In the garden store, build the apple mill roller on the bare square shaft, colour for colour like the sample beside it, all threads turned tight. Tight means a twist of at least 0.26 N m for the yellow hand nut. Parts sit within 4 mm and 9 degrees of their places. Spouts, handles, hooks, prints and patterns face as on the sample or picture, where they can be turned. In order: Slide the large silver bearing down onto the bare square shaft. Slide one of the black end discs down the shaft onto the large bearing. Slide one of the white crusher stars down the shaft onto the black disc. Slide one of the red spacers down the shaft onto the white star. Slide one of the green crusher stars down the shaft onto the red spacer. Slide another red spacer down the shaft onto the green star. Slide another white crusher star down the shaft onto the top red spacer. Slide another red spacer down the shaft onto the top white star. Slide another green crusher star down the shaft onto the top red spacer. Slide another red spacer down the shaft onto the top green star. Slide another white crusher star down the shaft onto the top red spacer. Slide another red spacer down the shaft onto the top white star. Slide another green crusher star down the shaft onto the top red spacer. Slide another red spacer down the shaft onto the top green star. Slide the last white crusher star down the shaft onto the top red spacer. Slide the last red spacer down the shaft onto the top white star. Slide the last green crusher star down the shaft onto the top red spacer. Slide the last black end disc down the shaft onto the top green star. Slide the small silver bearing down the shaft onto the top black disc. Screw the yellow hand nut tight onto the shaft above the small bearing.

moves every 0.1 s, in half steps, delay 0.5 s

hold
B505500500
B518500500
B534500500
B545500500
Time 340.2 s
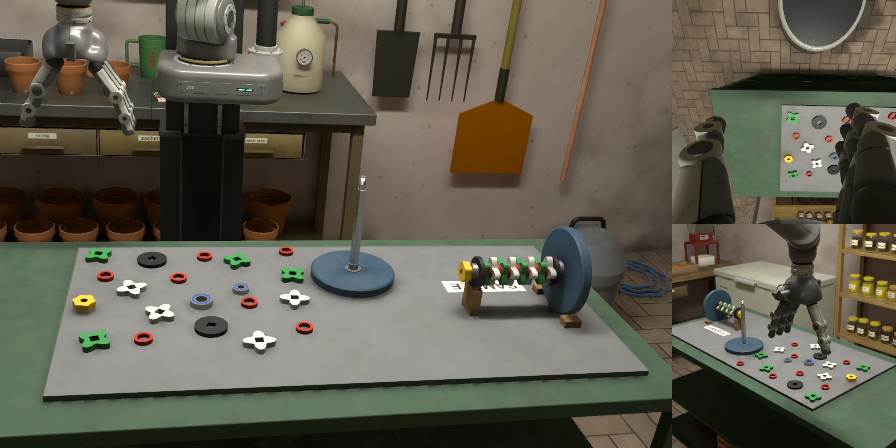C524 R391614594500600500599500517152t500408676i530590678m500590678r470590678e419494674

B549500500
B547500499
B538500499
B523500500
hold
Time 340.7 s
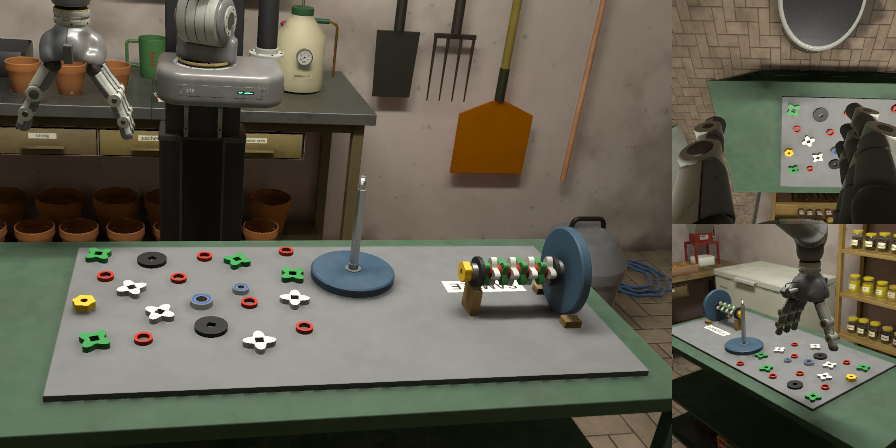C524 R393614581500600500599500517152t500408676i530590678m500590678r470590678e422494661

hold
hold
hold
hold
hold
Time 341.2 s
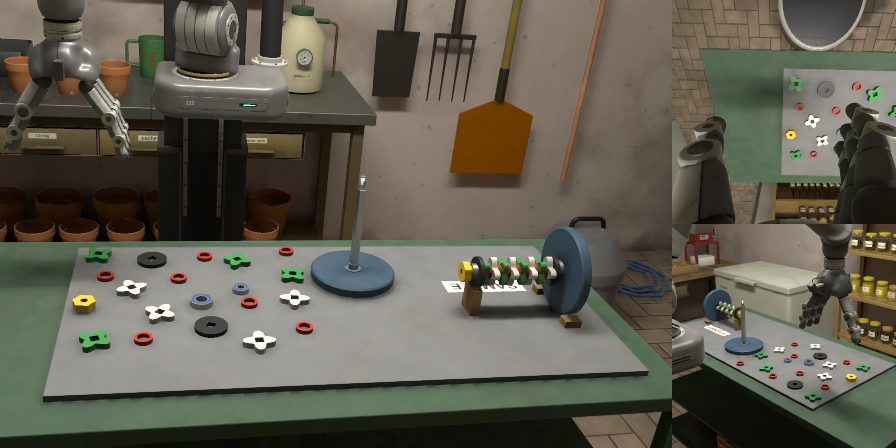C524 R396615564500600501599500517152t500408676i530590678m500590678r470590678e424494644

hold
hold
hold
Ri500504498r500504498
Ri500515493r500515493
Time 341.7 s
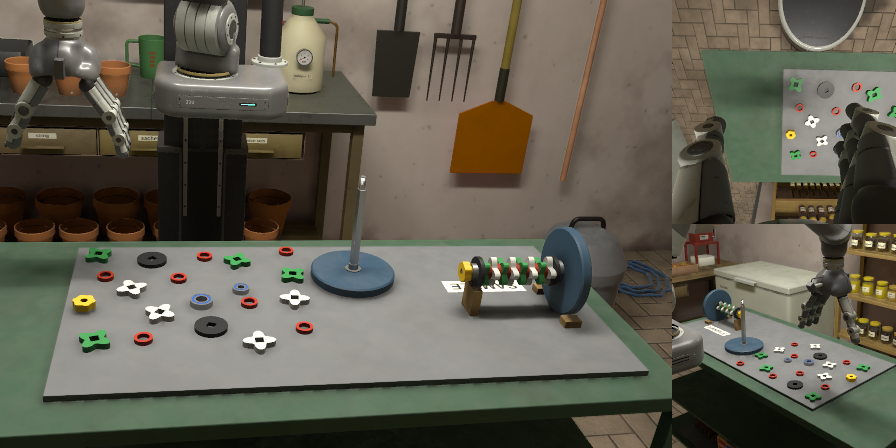C524 R395614565500600500599500517152t500408676i530590678m500590678r470590678e424494644

Ri500524487r500524487
Ri500527483r500527483
Ri500521485r500521485
hold
hold
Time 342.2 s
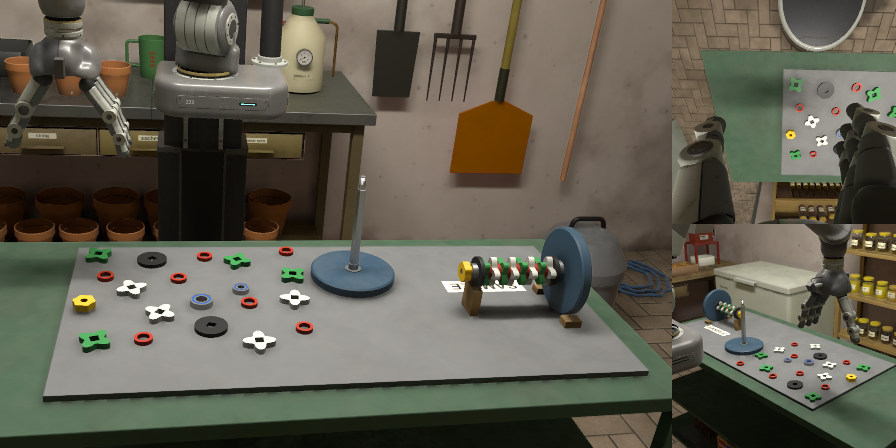C524 R395614565500600500599500517152t500408676i530592677m500590678r470592677e424494644

Ri500501499r500501499
Rt500503500m500498500
R507498496t500511500m500489500
R519496493500502500500t500512500m500488500
R538494484498506499500t500510499m500490499
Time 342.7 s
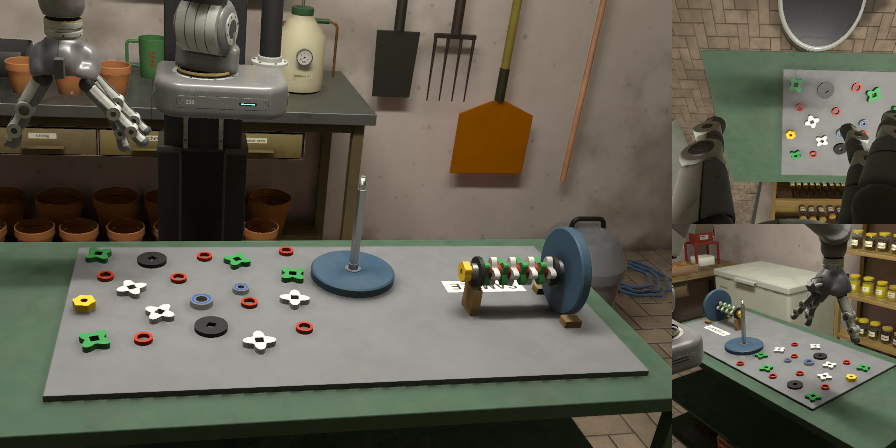C524 R395614565500600500599500517152t500407676i530625657m500590678r470625657e424494644

R557490475496512499500t500508499m500490499
R578486468492518498500t500507500m500489500
R590484464490524497500t500507500m500488500
R595484461490526497500t500507500m500488500
R597484459490526497500t500507500m500488500
R595484461488526499500t500508500m500488500
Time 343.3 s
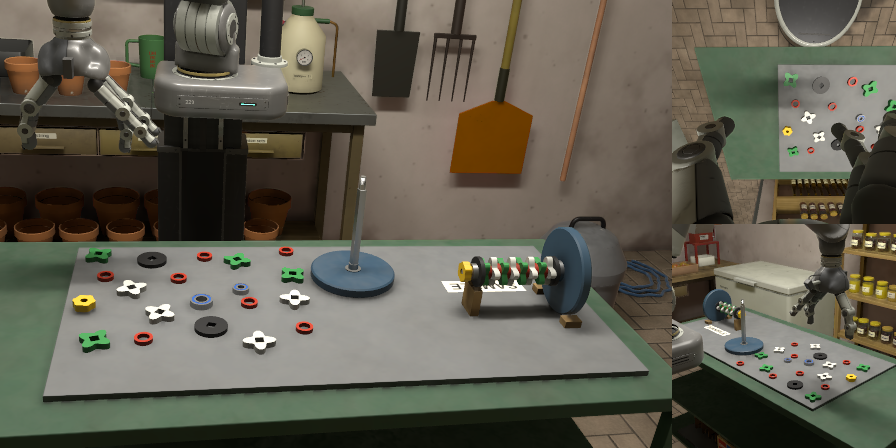C524 R401613562500600499599500513132t500421676i530625657m500576678r470625657e426494644

R595482461488526499500t500508499m500488500
R597482461490526499500t500509500m500488496
R595484461490526499500t500509500m500488491
R585488464490522499500t500510500m500487483
R573488471492516500500t500510500m500490486
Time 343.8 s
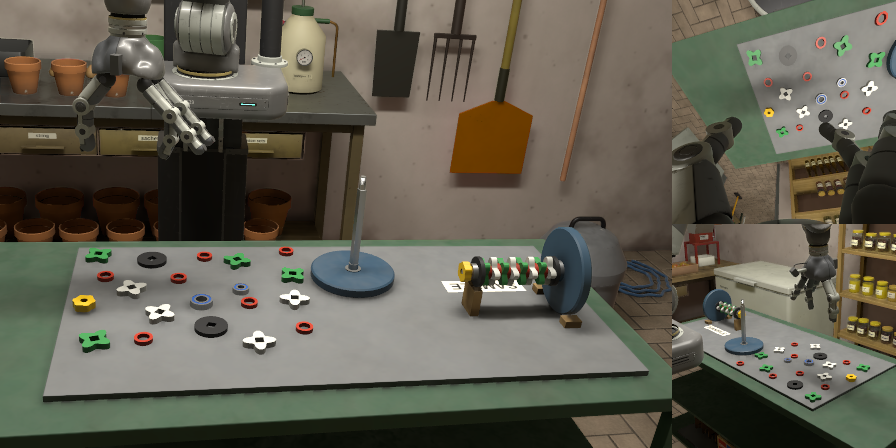C524 R427609551501600490599498490104t500431676i530625657m500558678r470625657e433493645

R552490480496510501500t500510500m500496493
R531494486t500511494m500498498
R515498492t500512488
Rt500512484
Rt500510489m500498499
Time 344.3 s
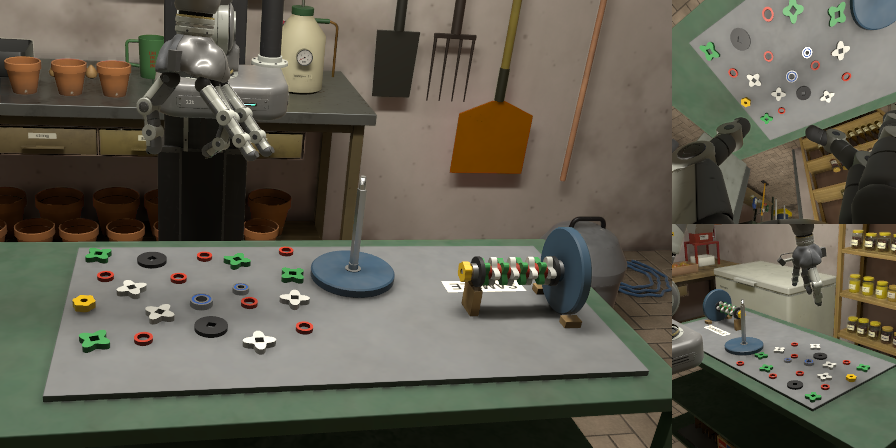C524 R452605541497598481594496467070t500443676i530625657m500536665r470625657e441494643

Rt500508499i500497502m500490496r500497502
Rt500497503i500500499m500500499r500500499
R500502500t500499497i500501499m500503501r500501499
R499510502t500500496m500503501e501510502
R499520502t500504499i500498503m500491497r500498503e501520502
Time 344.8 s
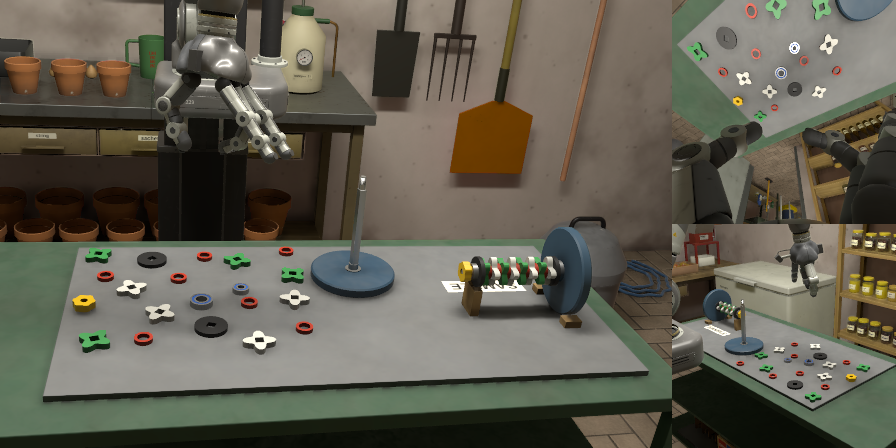C524 R458604538496598480593496464048t500462663i530625657m500533660r470625657e444495640

R500528500t500499501i500500501m500501501r500500501e499530502
R500536500t500500499e500538500
R500546500i500501499m500506502r500501499e500542500
R500552500e501542496
R500548500e501540498
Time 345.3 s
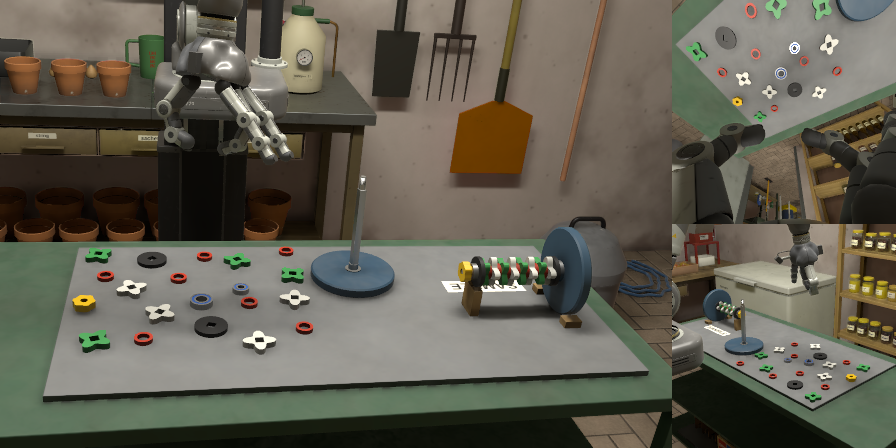C524 R458606538496598480593496464041t500465659i530625657m500529659r470625657e444498641

R500540500e500538500
R500538500e499538502
R500540500e499540502
R500540500e499540502
R500538500e499540502
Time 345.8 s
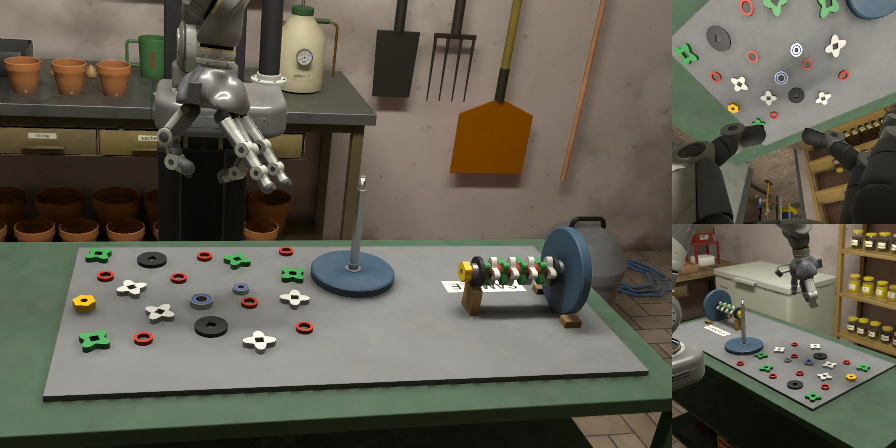C524 R458619538496598480593496464044t500465658i530625657m500533660r470625657e444509640

R500538500e499540502
R500538500e499540502
R500540500e500540500
R500538500e499540502
R500542500e500542500
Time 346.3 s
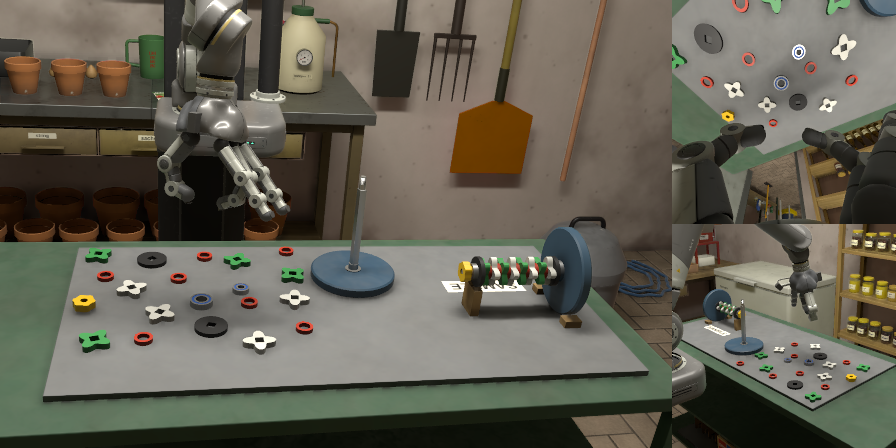C524 R458629538496598480593496464044t500465658i530625657m500533660r470625657e444518640

R498544499e500542500
R498542499e500540500
R500538500e499538502
R502536501e499538502
R500538500e499538502
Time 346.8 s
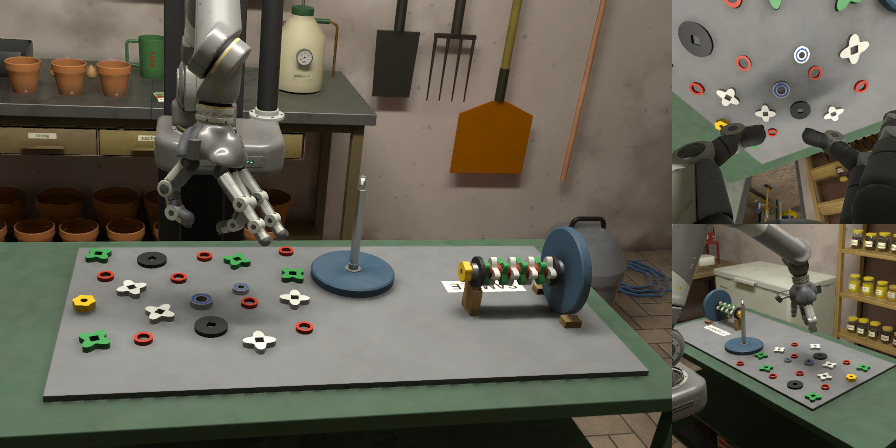C524 R458641538496598480593496464044t500465658i530625657m500533660r470625657e444531640

R500540500e499540502
R500540500e499540502
R500538500e499540502
R500532500e499538504
R500524500e500532506
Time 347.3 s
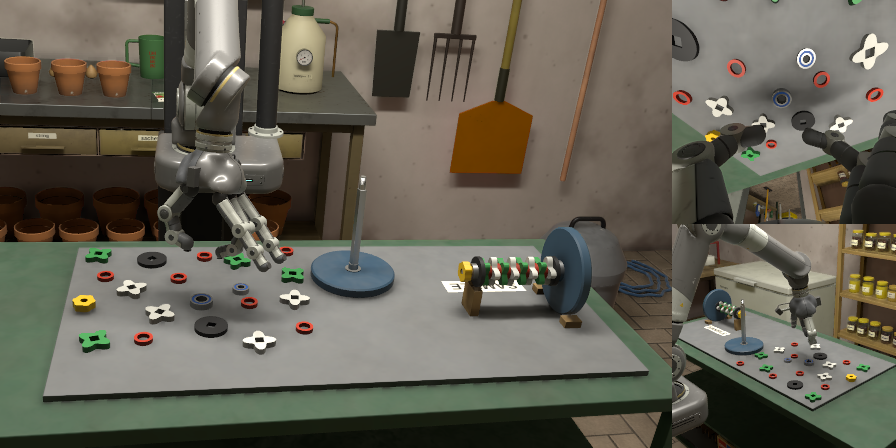C524 R458652538496598480593496464044t500465658i530625657m500533660r470625657e444543640

R500514500e501520504
hold
hold
hold
hold
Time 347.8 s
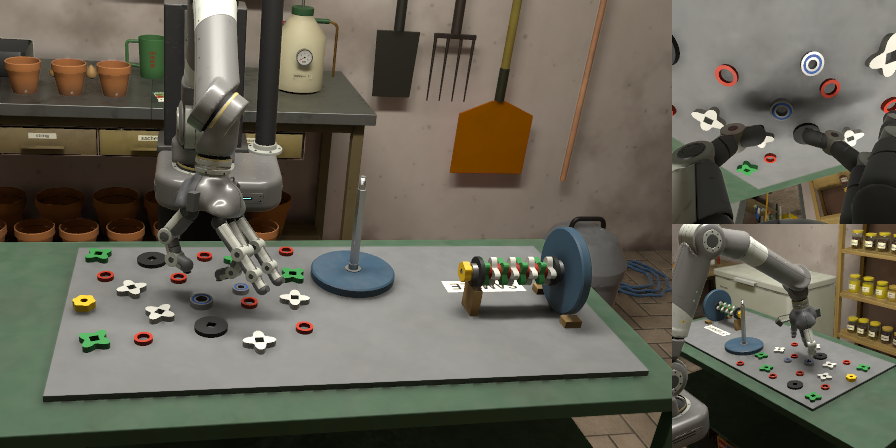C524 R458662538496598480593496464044t500465658i530625657m500533660r470625657e444553641

R499508502494500500500
R499514502487500502500
R499518502478502504500
R499522502472502504500
R499522504469502506500
R499524504469502506500
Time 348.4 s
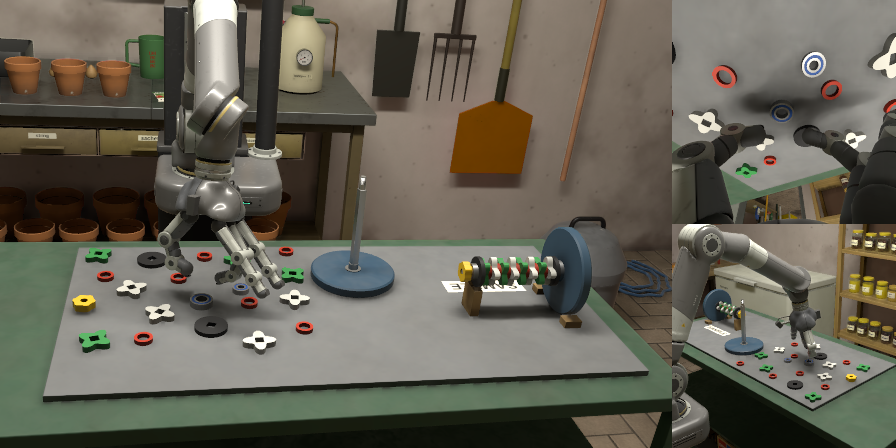C524 R458662538496598479593496464044t500465658i530625657m500533660r470625657e444554641

R501526504472502504500
R501526502477502502500
R503520503487500501500
R501514502496500501500
R498508499
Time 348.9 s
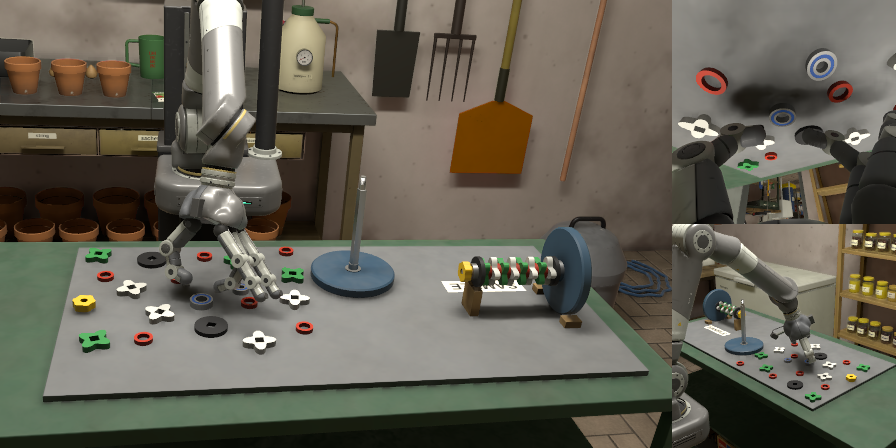C524 R458668538492590457593491464044t500465658i530625657m500533660r470625657e447551649

hold
hold
Rt500506500m500496500
Rt500507500m500495500
R501504498m500495500
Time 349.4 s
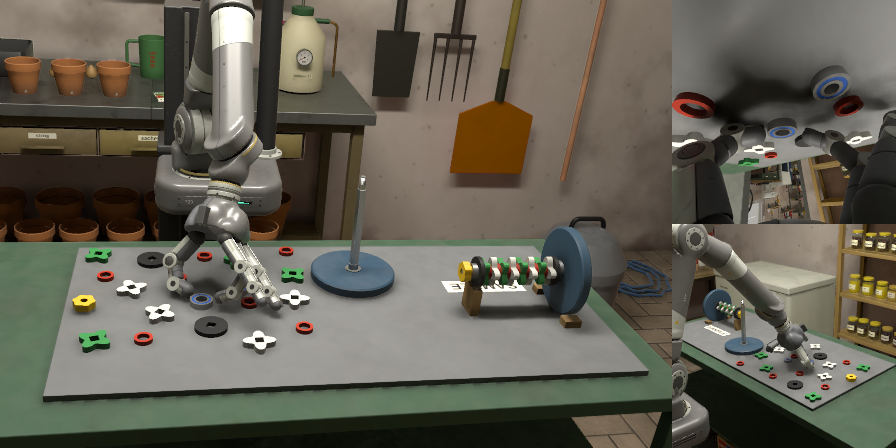C524 R458673539491583446593487464044t500465658i530625657m500533660r470625657e451551650

Rt500504500m500495500
R500502500m500495500
Rt500498500m500498499
Rt500500499i500497503m500496498r500497503
Ri500494505r500494505
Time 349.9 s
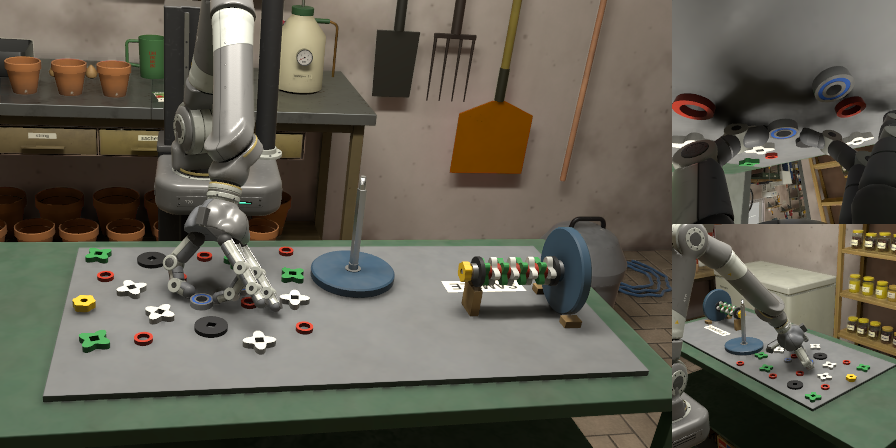C524 R458673538490583446593488464034t500471657i530625657m500529660r470625657e451551650

Rt500503499i500493506m500495498r500493506
Ri500494505m500496499r500494505
Ri500494505r500494505
hold
Ri500498501r500498501
R500500500i500500499r500501499
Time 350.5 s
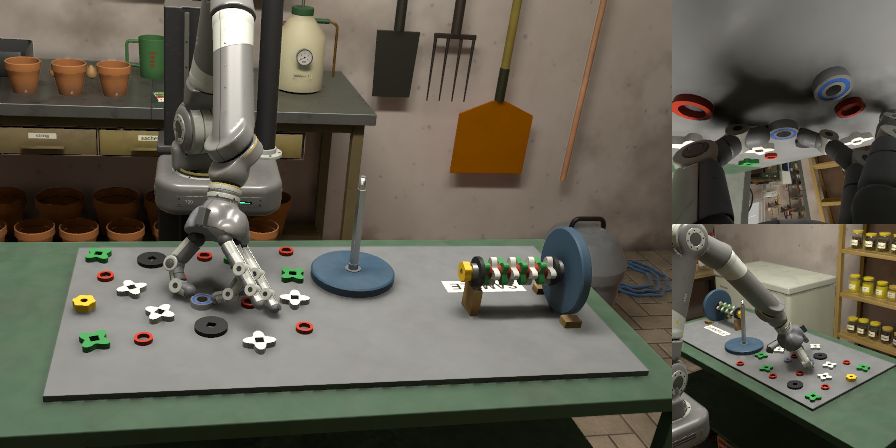C524 R458673538490583445593487465032t500471657i530621661m500526659r470621661e451551650

R500492500i500502498m500496499r500503497
R499478502i500505496m500495499r500507495
R505456510499498502500t500503499m500494498
R515436521499496502500t500504499i500505496m500493498r500505496
R526422539500488500500t500505498i500502498m500492497r500501499
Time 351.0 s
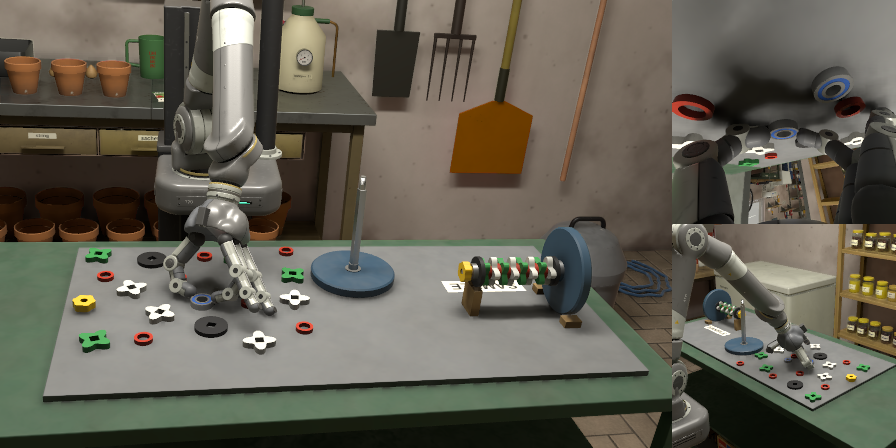C524 R458673538491583445593487465031t500471657i530614666m500526660r470612668e451551650

R537418552500480500500t500506498i500501499r500499500
R540420562500476500500m500490496
R545424567502474501500t500507498
R547426568502472501500m500488495
R549428568502470499500t500508497
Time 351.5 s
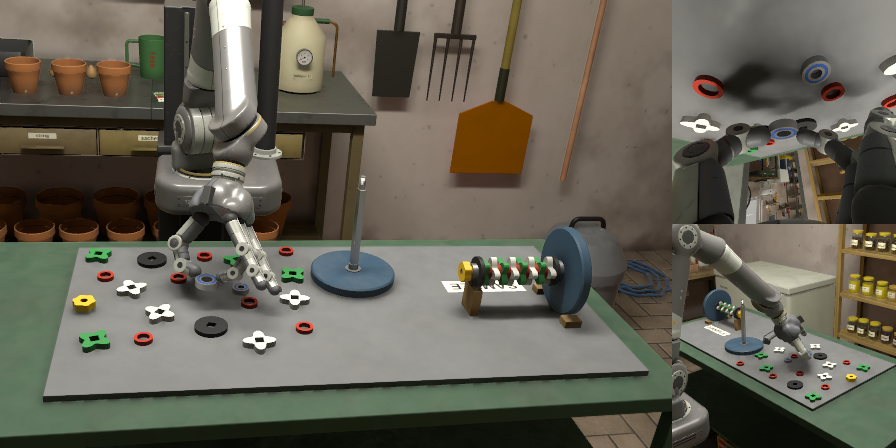C524 R462660543493583445594488469031t500472657i530613666m500526660r470614666e445547661

R551430567502472499500m500486494
R556432564500472500500t500509496
R567436557500472500500i500503498m500485493
R575440549502472501500
R587448538502472501500t500510496m500483492r500505496
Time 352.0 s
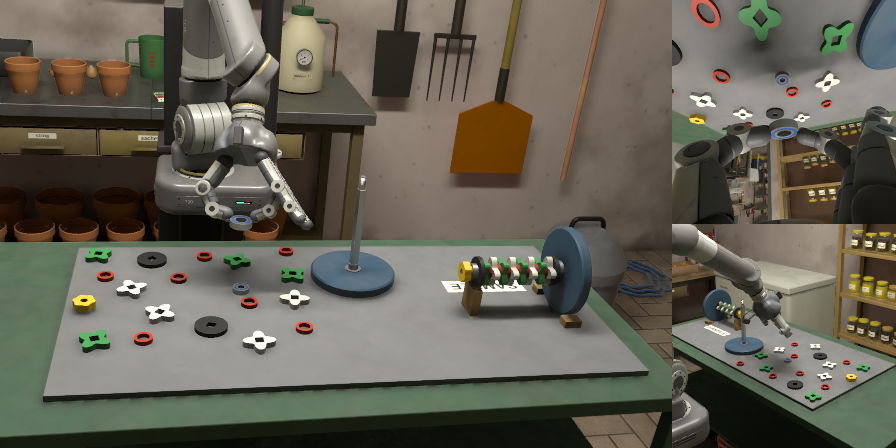C524 R474638561507583445599488494030t500472658i530611668m500526661r470609669e432545684

R597456524502470499500
R604470509502470499500t500511495i500499500m500482491r500504497
R604482495501474498500
R592494485501480498500t500512494i500499501m500480490r500504497
R574500482500486500500i500494504r500503498
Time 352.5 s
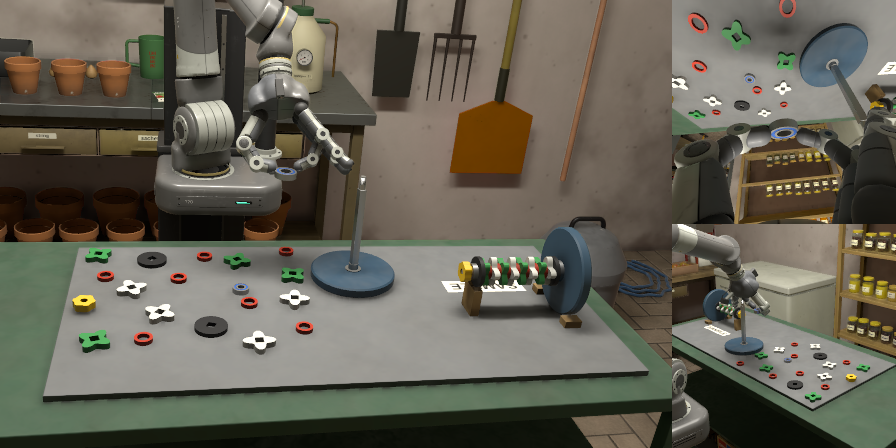C524 R491623575519583447598488518030t500472658i530613667m500526661r470609669e425546693

R551502483
R530502490499498498500t500513494i500496502m500478489
R514500496t500514493i500497502m500478488r500501499
Ri500496502m500477488
Rt500515492i500495503m500476487
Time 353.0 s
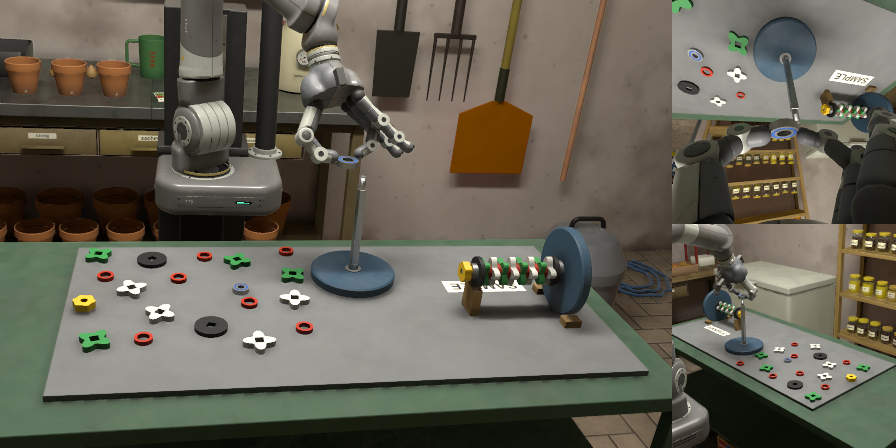C524 R520617575531584455591488541030t500472658i530612668m500526661r470608670e435545681

Rr500502499
R498500499i500496502m500475486
R498508499502500499500
R497518497
R497526497502500499500i500497501r500499500
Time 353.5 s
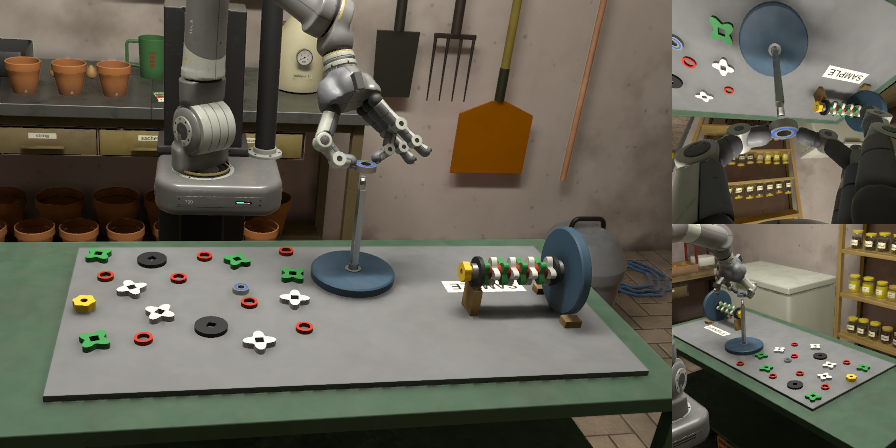C524 R524617574532583455590488541030t500472658i530604672m500526661r470607671e437545678

R498528499
R500526500t500516492i500496501r500498501
R499524502t500512494i500496502m500480490r500494504
R500514500t500509496i500495502m500485494r500492505
Rt500507496i500497501m500488494r500495503
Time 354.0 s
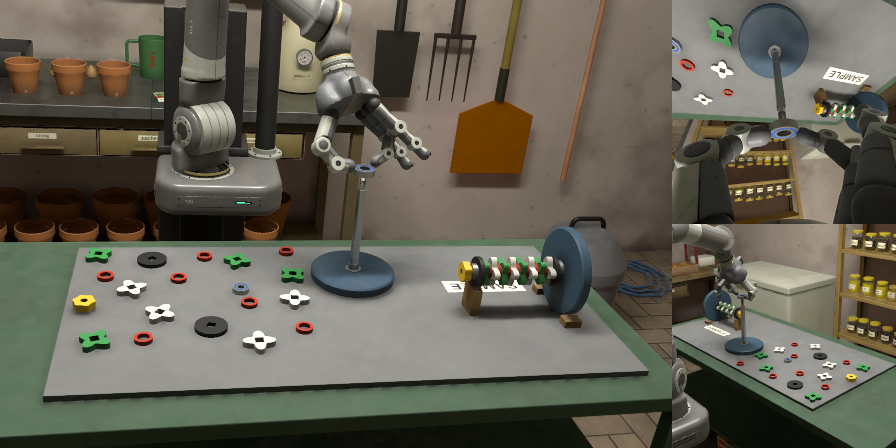C524 R524620573533584456590487541030t500472658i530599674m500526661r470609670e437545678

Ri500499500r500500499
Ri500501500r500501499
R500502500r500499500
R500506500i500501500r500496502
R499510502
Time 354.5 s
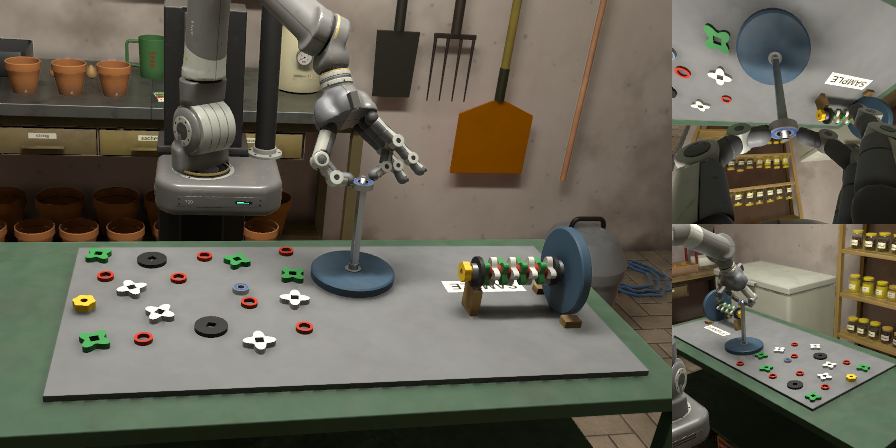C524 R524626573533584456590486541030t500472658i530593677m500526661r470601674e438545677

R499510502501500498500
R500510500
R498510499
R500510500
R500506500
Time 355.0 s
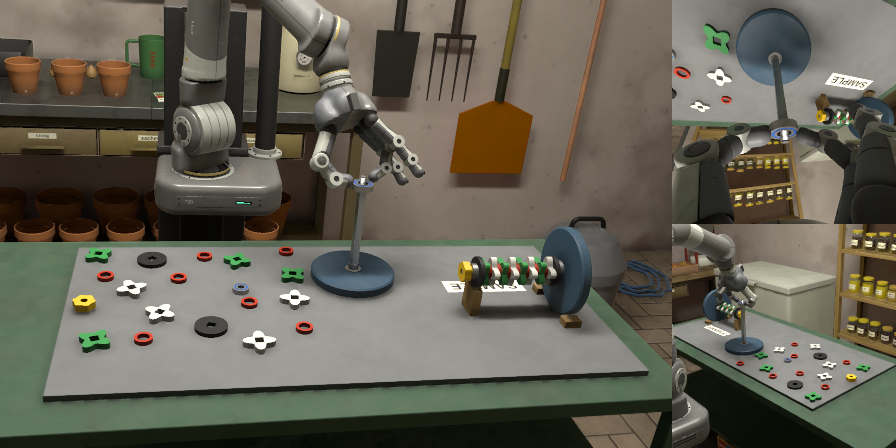C524 R524627574533584456590486541030t500472658i530594677m500526661r470599675e439545677

hold
hold
R500518500
R500536500
R501552498t500508497i500501499m500486494r500498500
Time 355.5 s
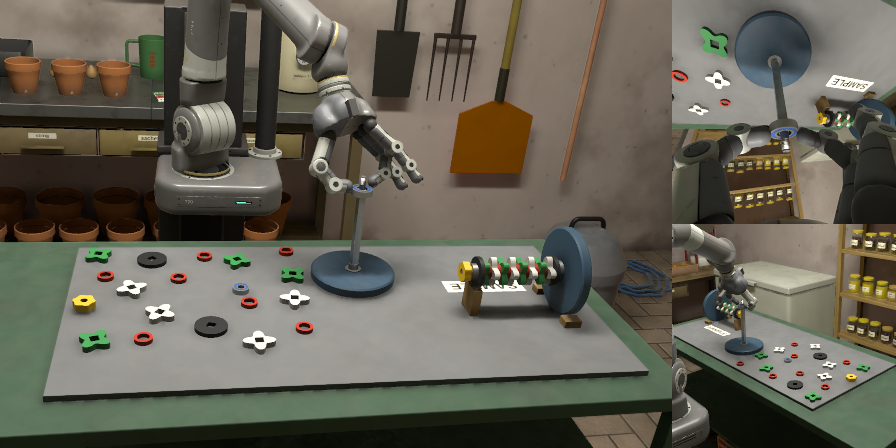C524 R524629574534583456590485541030t500472658i530594677m500526661r470598675e439545676

R500562500t500507497m500487494
R500570500t500509496m500485493r500498501
R500574500t500510496m500482492
R500576500t500512495m500480490
R500572500t500513494m500478488r500499500
